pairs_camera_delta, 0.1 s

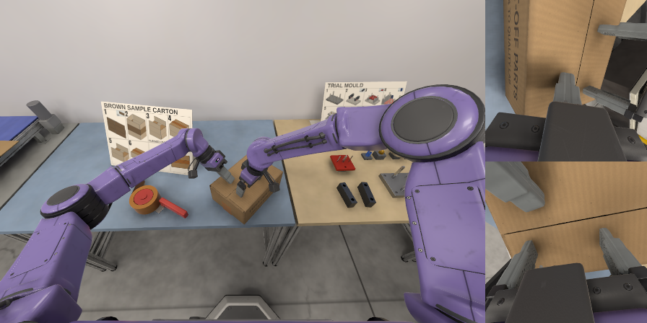R 25 87 690, -15 54 83, 67 -56 49, 94. L -48 68 704, 60 67 43, 58 0 -82, 0. Base. Head 0 49. Camera 693, 0 -66 -75

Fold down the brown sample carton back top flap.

R: position x=+2 y=-8 z=-10 rotation rx=+0.2 ry=+0.2 rz=+0.2 | L: position x=-3 y=-12 z=-9 rotation rx=-0.1 ry=+0.0 rz=+0.1 grip=+1
